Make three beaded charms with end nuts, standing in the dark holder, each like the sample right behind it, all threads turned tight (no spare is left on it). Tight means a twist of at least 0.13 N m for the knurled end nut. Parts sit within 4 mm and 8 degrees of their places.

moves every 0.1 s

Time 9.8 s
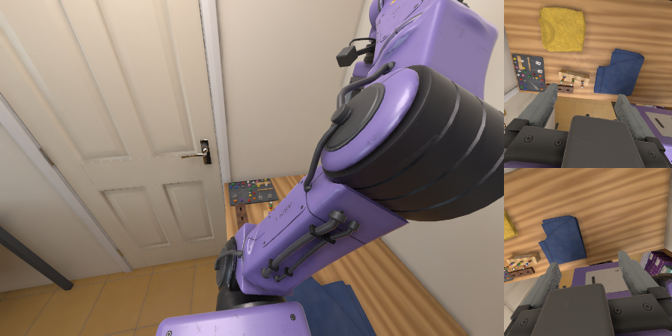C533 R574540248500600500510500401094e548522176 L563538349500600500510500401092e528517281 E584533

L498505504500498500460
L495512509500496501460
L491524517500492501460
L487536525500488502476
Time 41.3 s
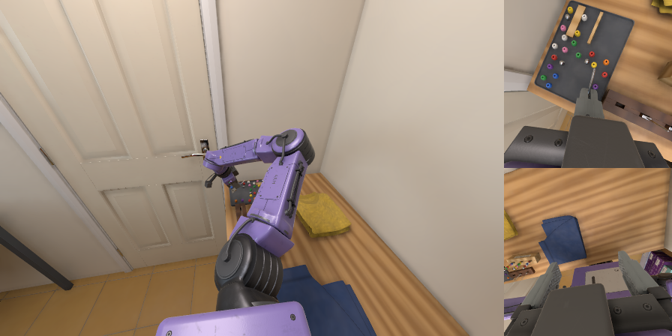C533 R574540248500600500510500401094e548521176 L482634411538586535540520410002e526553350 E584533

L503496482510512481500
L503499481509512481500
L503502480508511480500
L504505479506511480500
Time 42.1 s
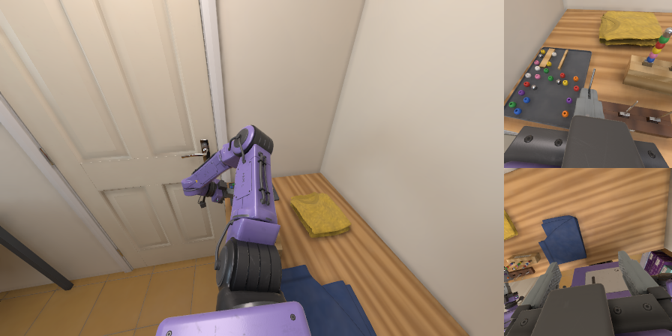C533 R574540248500600500510500401094e548522176 L485637398581550530524518405002e500553357 E584533

L503513485501510481500e474533512
L503513488500508483500e476531509
L502510492500506487500e482524506
L501507494499504491500e489518504
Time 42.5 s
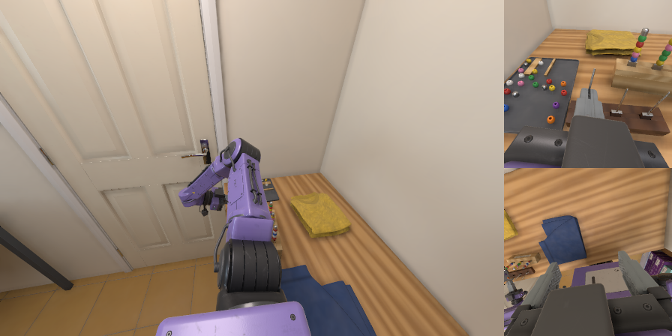C533 R574540248500600500510500401094e548522176 L485642394592533522518515403002e492564360 E584533

L501504497e495509502
hold
hold
hold
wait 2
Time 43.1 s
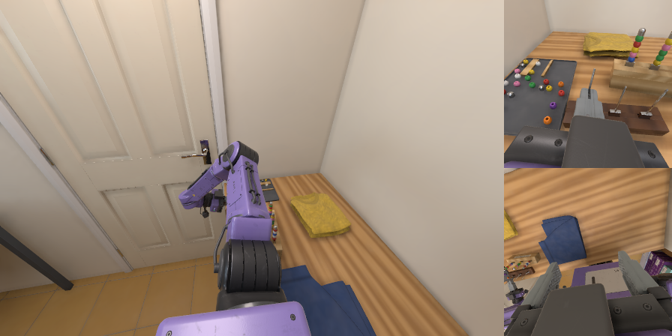C533 R574541248500600500510500401094e549522176 L486643393593531520517513402002e490567361 E584533

L500500500501498500500
L500500500501495499500
L500501500501490498500
L499501500500488498500
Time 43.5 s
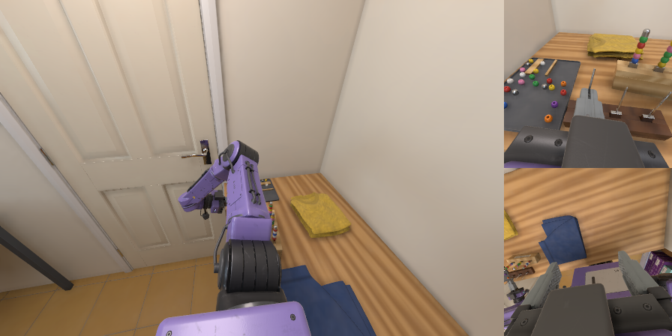C533 R574541248500600500510500401094e548522176 L486643393591529528524514404002e491566361 E584533

L499502499500489498500
L499501499500492499500
L500502499500495500500
L500503500
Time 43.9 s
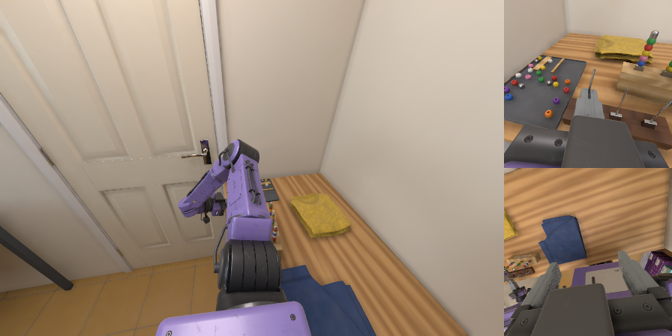C533 R574540248500600500510500401094e549522176 L485644393589529536534514407002e491565360 E584533

L500504500500499500500
L500504500
L500503499499500499500e501505501
L500502498497500499500e503504501
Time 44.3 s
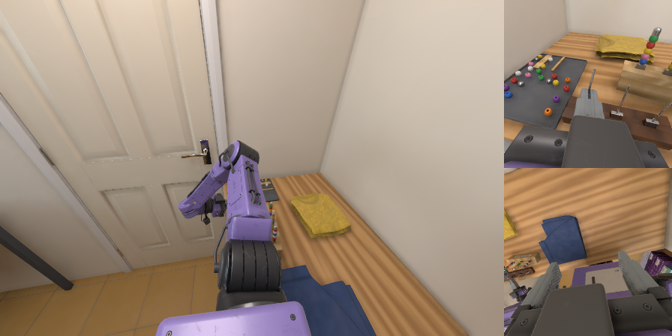C533 R574540248500600500510500401094e549522176 L485645393589528537534513407002e491566361 E584533

L500503500492500499500e504504501
L500504503487500498500
L500504503488500499500
L500504502
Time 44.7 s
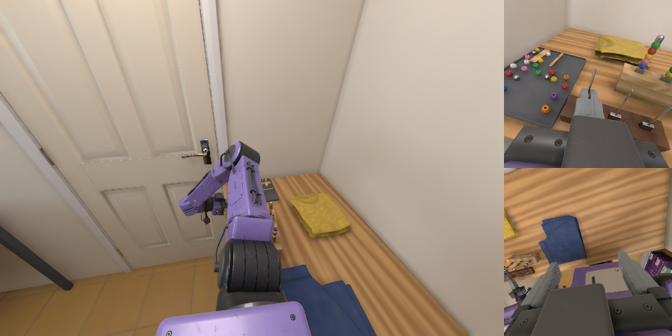C533 R574540248500600500510500401094e548522177 L485645394589530533535502406002e492567361 E584533

hold
hold
hold
L500500499
L500497499500501501500
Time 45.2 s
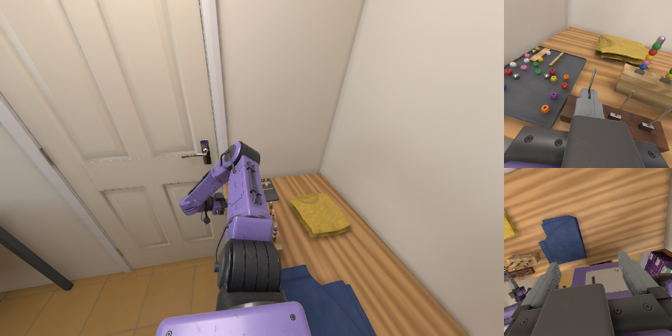C533 R574540248500600500510500401094e548522177 L485645394589530533535501406002e492567361 E584533

L500496499505500501500
L501496498510499502500
L502498497511498502500
L501500498509499501500
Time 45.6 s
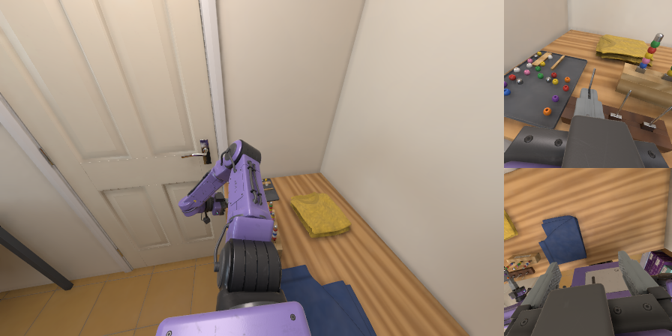C533 R574540248500600500510500401094e548521176 L486644393588530537535509407002e492565361 E584533

L501502499
L500504500
L500503499500500500500
L500502498497500500500
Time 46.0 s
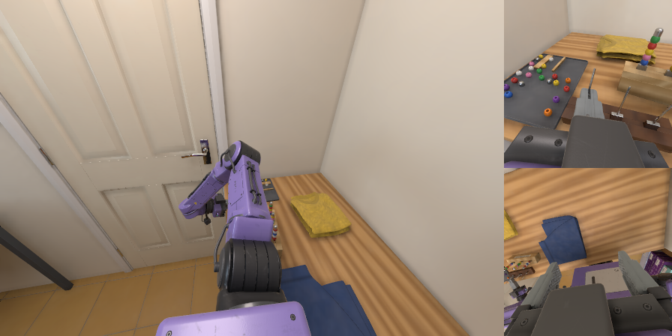C533 R574540248500600500510500401094e548521176 L486645393588528538535513407002e492566361 E584533

L500502500492500499500
L500502503487500498500
L499502504489500498500
hold
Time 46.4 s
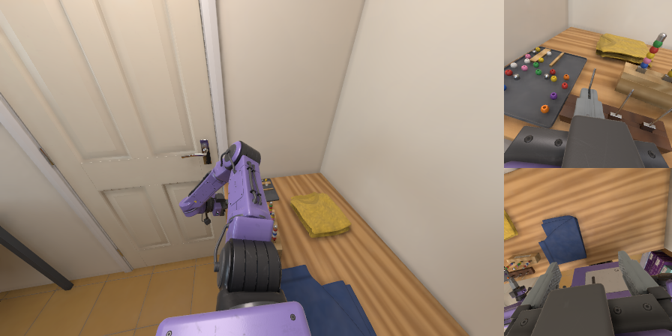C533 R574540248500600500510500401094e548522176 L486645394589531534536502407002e492567361 E584533

hold
hold
hold
hold
L500503500
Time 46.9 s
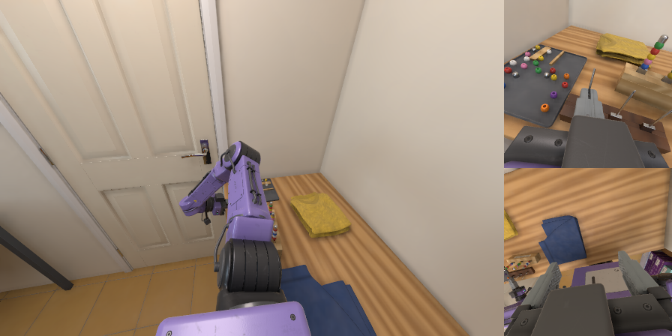C533 R574540248500600500510500401094e548521176 L486646394589531534536500407002e492567361 E584533

L500506501
L500509500
L500508500
hold
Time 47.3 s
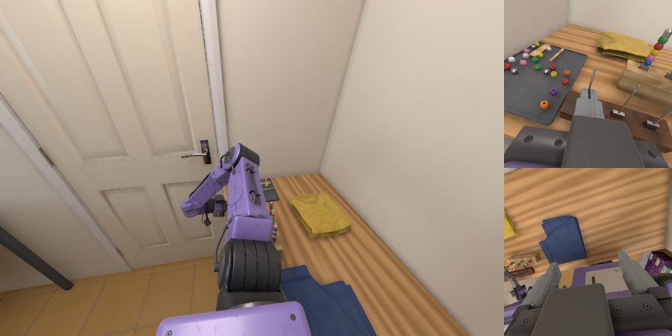C533 R574540248500600500510500401094e548521176 L486648394589531534536500407002e491569361 E584533

L500502500
hold
hold
L500500500500500500510
hold
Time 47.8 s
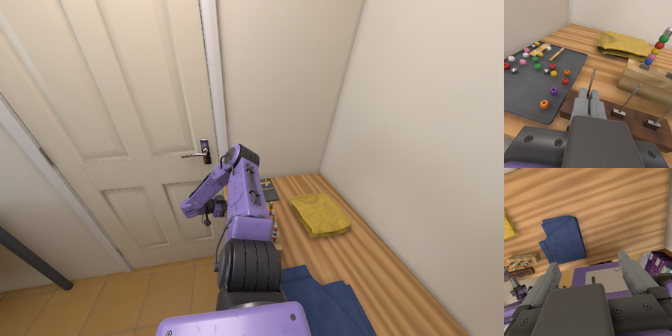C533 R574540248500600500510500401094e548522176 L486649394589531534536500407012e491569361 E584533

hold
hold
L497499498
L491497496
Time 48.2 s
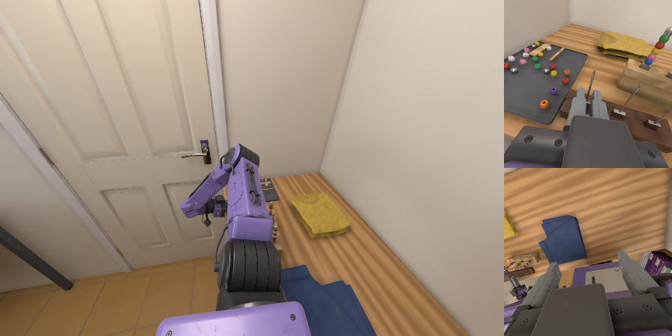C533 R574540248500600500510500401094e548521176 L486649394589531534536500407012e491569361 E584533

L488489496498499503500
L488477497496498508500
L492465499494497514500
L495459501493496518500
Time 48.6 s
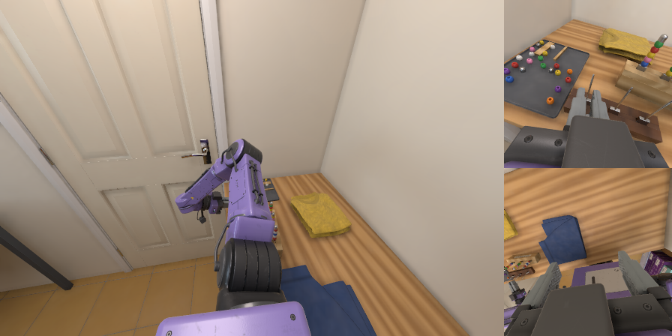C533 R574540248500600500510500401094e549521176 L482642393585539535538500407012e495563360 E584533

L497463507492496519500
L497473515491496519500
L496487526491496519500
L495500537490496520500e532508498
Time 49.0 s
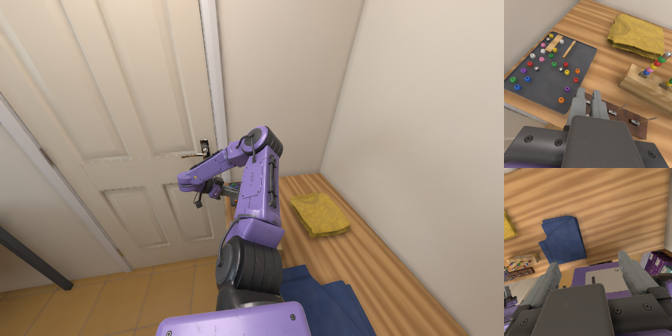C533 R574540248500600500510500401094e548522177 L480632398572561534543500410012e508554356 E584533

L496511544490496520510
L496518548490496520500
L497523549490495519500
L497525549490495519500
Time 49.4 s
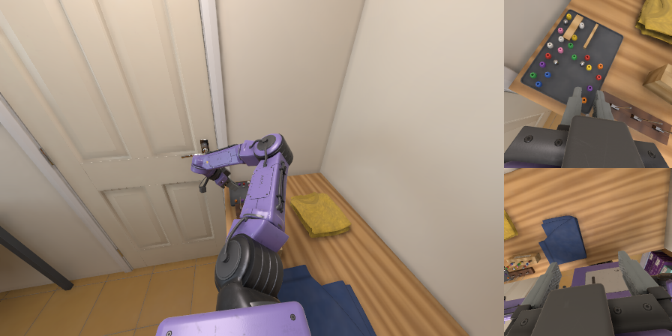C533 R574540248500600500510500401094e548521176 L479637414553580527547499412022e515560357 E584533

L497526548490495519500
L497526548490495520500
L497525545491495518500
L497522540492496516500
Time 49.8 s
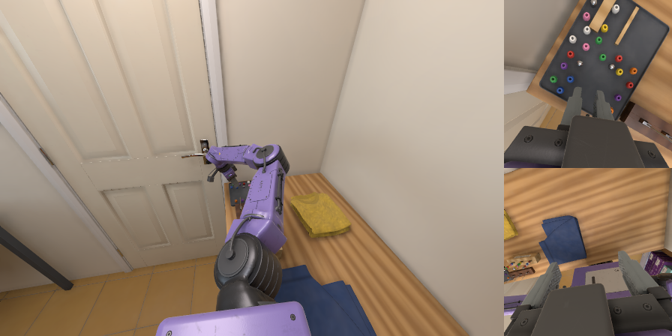C533 R574540248500600500510500401094e548521176 L478646430532593518551499414022e513570360 E584533

L498517531493497512500
L499512521495498509500
L499507512
L500503506499499503500
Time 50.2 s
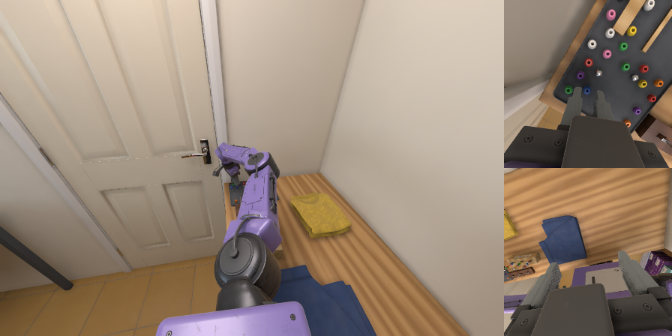C533 R574540248500600500510500401094e548521176 L478651439520597512554499416022e507576362 E584533

L499501502500499501500
hold
hold
hold
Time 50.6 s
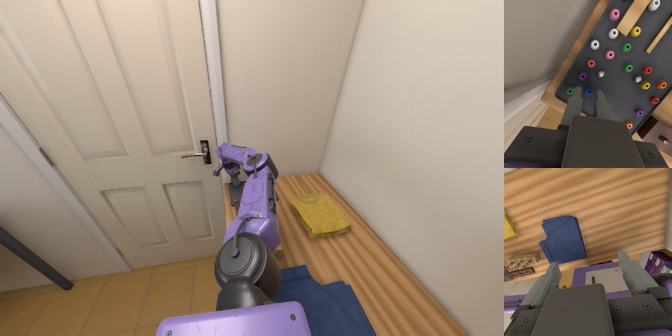C533 R574540248500600500510500401094e548522176 L477652440519597512554500416022e507577362 E584533

L501507498
L502515497
L502520497
L501519498
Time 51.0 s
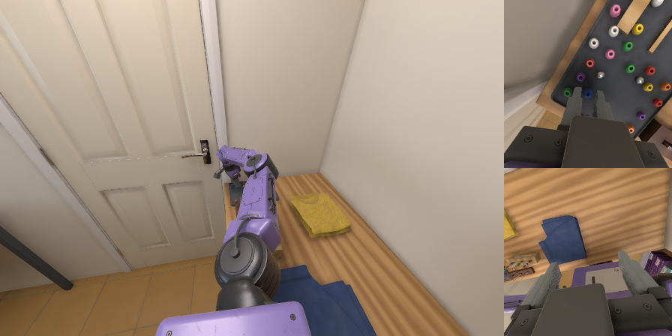C533 R574540248500600500510500401094e548522176 L478656439519597512554500416022e506578362 E584533

L500512499
hold
hold
L500500500500500500489
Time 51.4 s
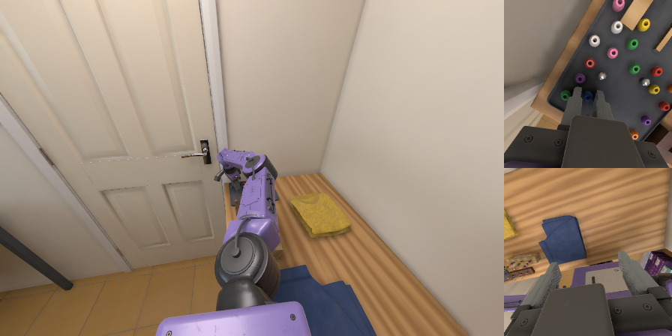C533 R574540248500600500510500401094e548522176 L478659439519597512554500416022e506579362 E584533

hold
L500500500
hold
L500500500500500500496
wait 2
L500493500
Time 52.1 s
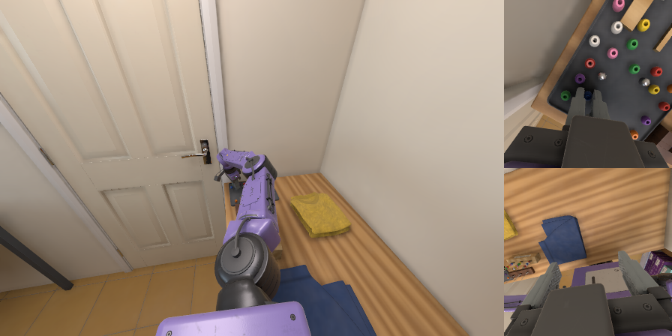C533 R574540248500600500510500401094e548522176 L478659439519597512554500416014e506579362 E584533

L501484498e509496499
L502470489e522487496
L504460478e535479491
L507455463
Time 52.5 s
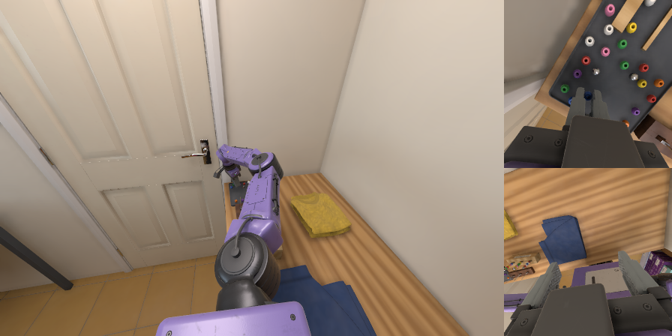C533 R574540248500600500510500401094e548521176 L478653437519597512555500416014e512575361 E584533

L510456452
L510459444
L511462441
L511468438e542475470
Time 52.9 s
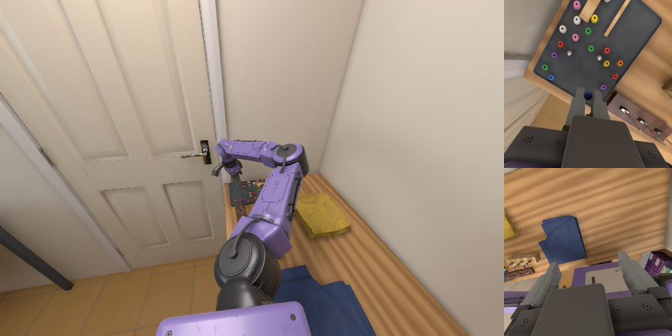C533 R574540248500600500510500401094e548522176 L482636419519597513555501416014e529564353 E584533

L512475435e540480468
L512485432e539487467
L513493430e535490467
L512499430e534493466
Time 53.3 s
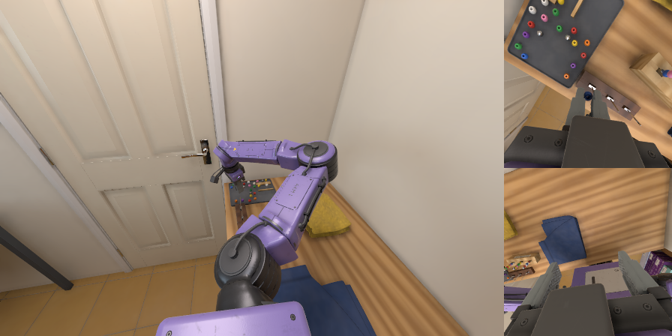C533 R574540248500600500510500401094e548522176 L486629396519597513555501416014e543558342 E584533

L512501431e531495466
L511502436e528497467
L510502443e522498471
L508502457e516499478
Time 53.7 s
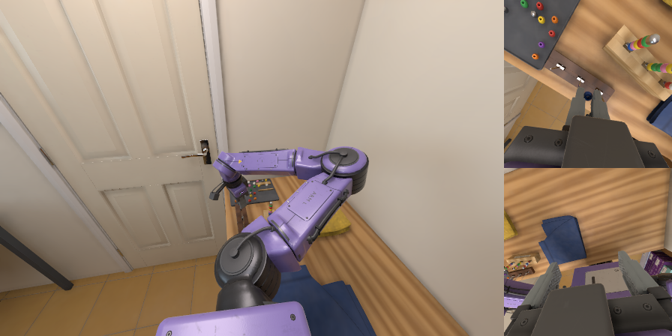C533 R574540248500600500510500401094e548522176 L490629373519597513555501416014e553557330 E584533

L505501471
L502501485
hold
hold
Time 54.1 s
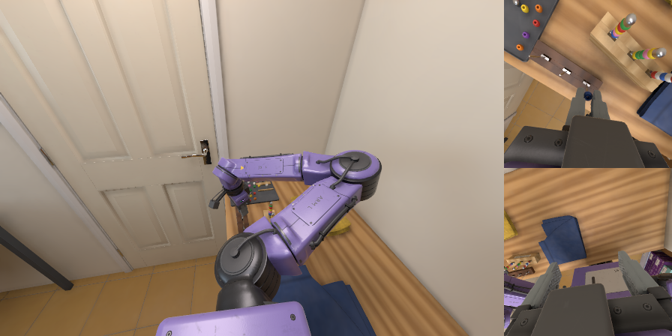C533 R574540248500600500510500401094e548522176 L491630366519597512554500416014e555557326 E584533

hold
hold
L500505499
L500511499
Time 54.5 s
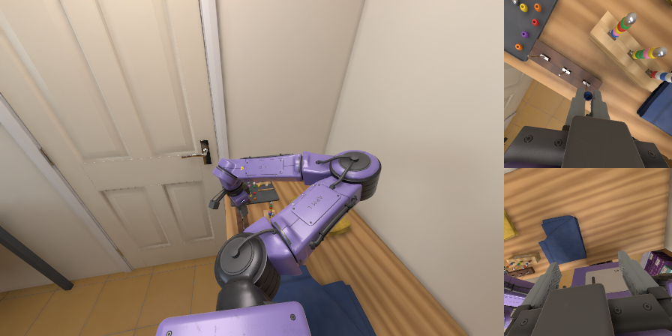C533 R574540248500600500510500401094e548522176 L491631366519597512554500416014e555557326 E584533

L500515499
L500516500
L500519500
L500524499e500511507
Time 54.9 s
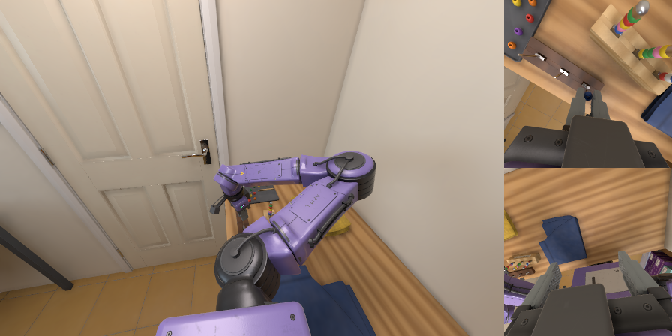C533 R574540248500600500510500401094e548522176 L491637366519597512554499416014e555558328 E584533

L500532500
L500538500
L500533500
L499524499
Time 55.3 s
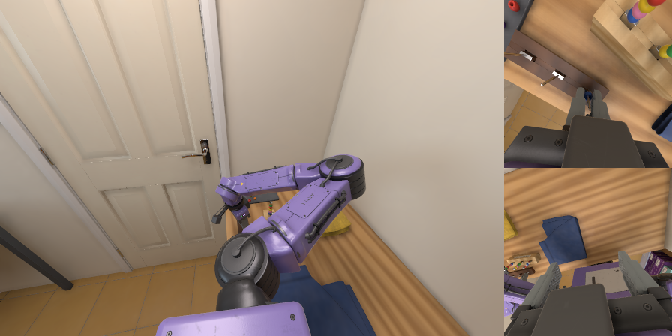C533 R574540248500600500510500401094e548522176 L491649366519597512554499416014e553562332 E584533

L499512500
hold
hold
hold
hold
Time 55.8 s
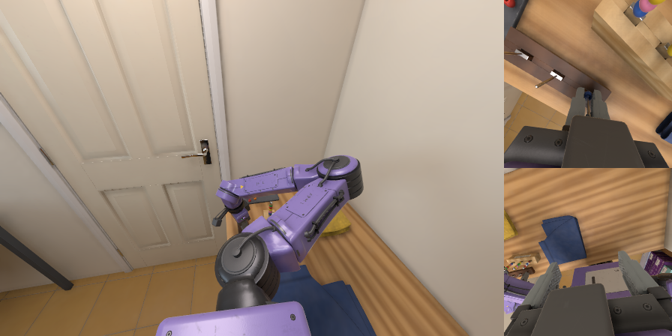C533 R574540248500600500510500401094e548522176 L491651366519597512554500416014e553563334 E584533

L500500500500500500510
L500500500501500500508
hold
hold
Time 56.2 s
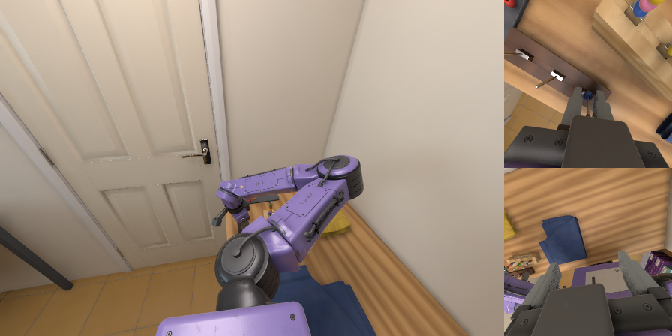C533 R574540248500600500510500401094e548522176 L491651366519597512554500416022e553563333 E584533

L501496499
L500489500
L500476500e505494491
L500461500e506490486
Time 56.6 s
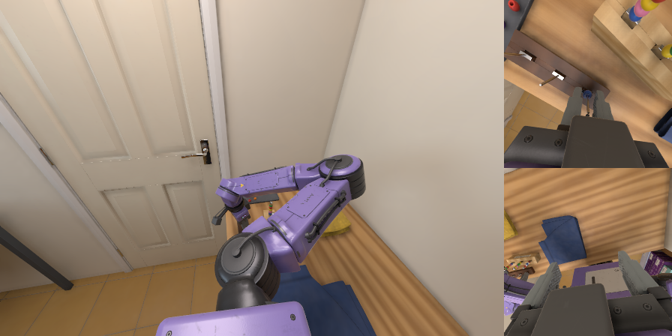C533 R574540248500600500510500401094e548522176 L491647366519597513555500416022e553562332 E584533

L501451504499498500500e505485484
L501449512499494500500e502482486
L502459526499489500500e498485493
L503476540500483500500e495491501
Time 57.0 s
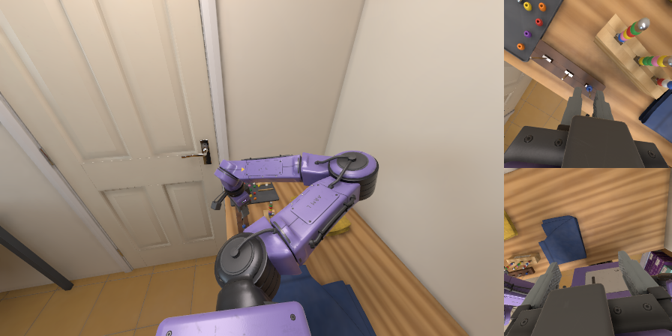C533 R574540248500600500510500401094e548522177 L491631370518597513559500420022e555557327 E584533

L503491550500479500500e493497509
L504498555500477500500e491501513
L504500555500477500500e490503515
L504500555501477500500e490505516
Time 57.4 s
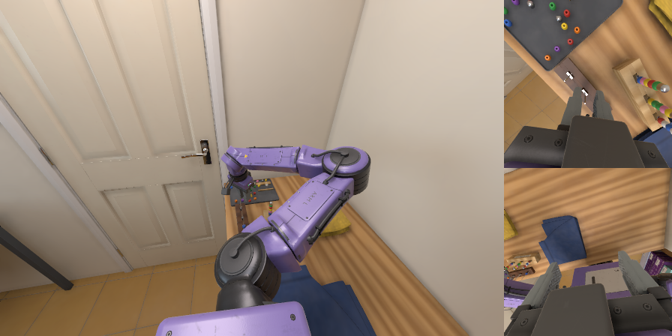C533 R574540248500600500510500401094e548522176 L493628387514598517578500438022e552556331 E584533

L504500554501476500500e489506517
L503500555501476500500e487507519
L502500555501476500500e486508520
L501500555501476500500e484511522
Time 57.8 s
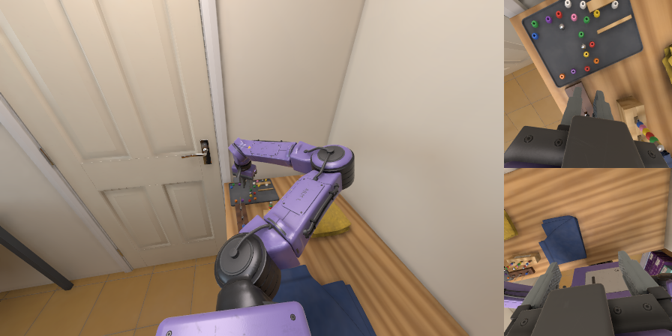C533 R574540248500600500510500401094e548522176 L494628407508598520593500462022e547559337 E584533

L500500554501476500500
L500501553501477500500
L500502551501477500500
L500503548501477500500e478515522
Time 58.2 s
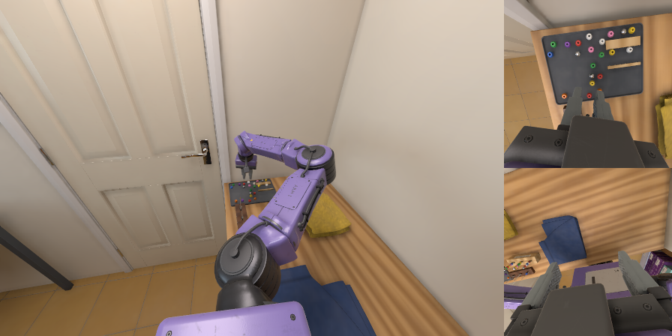C533 R574540248500600500510500401094e548522176 L494629425502598521599500490022e540562345 E584533

L500505544501476500500e478518521
L500507540501476500500
L500510535501476500500
L500513529501476500500
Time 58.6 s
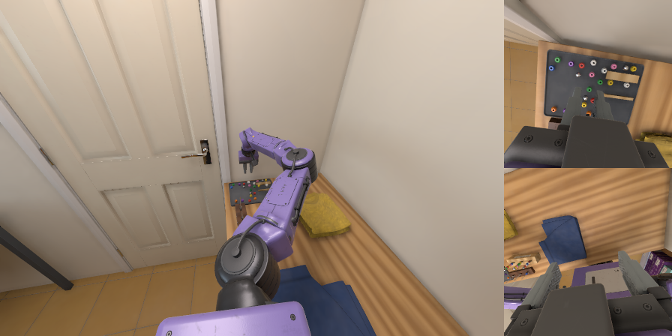C533 R574540248500600500510500401094e548522176 L494631440496598521598500519022e532568352 E584533

L501518518501477500500
L502525504501477500500
L503531492501477500500
L503536484500476500500e516516493
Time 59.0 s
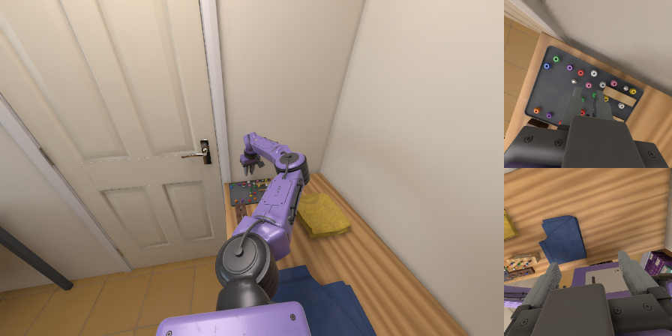C533 R574540248500600500510500401094e548522176 L495639443490597520589500546022e530573354 E584533

L503534487500478500500e511519497
L503529498500480500500
L502521508500484500500
L502513512500489500500
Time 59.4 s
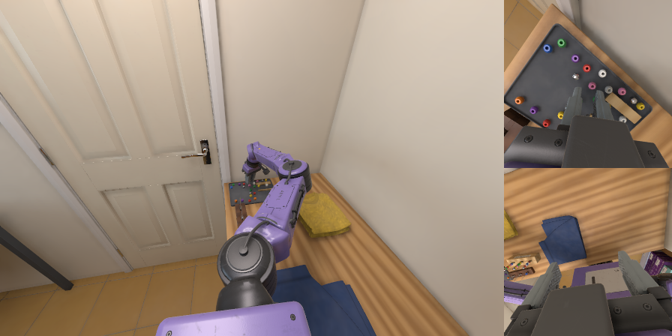C533 R574540248500600500510500401094e548522176 L496650441485597517575500566022e531579355 E584533

L501507509500494500500
hold
hold
hold
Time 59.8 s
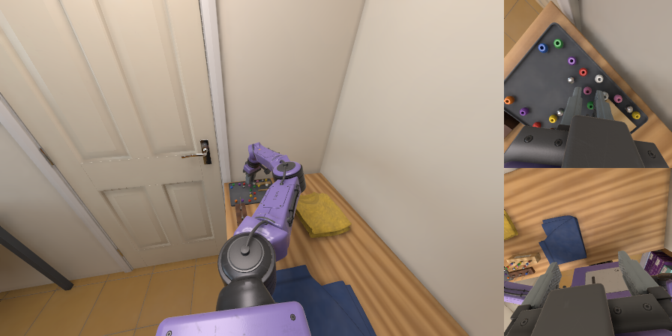C533 R574540248500600500510500401094e548522176 L496652444484597516571500570022e528581356 E584533

hold
hold
L499507501
L500515501
L500520501500499500500
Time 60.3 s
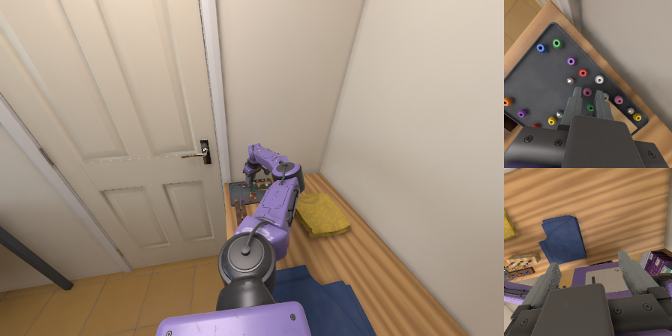C533 R574540248500600500510500401094e548522176 L496654444484597516571500570022e528582357 E584533

L501519500
L500512500
hold
L500501500
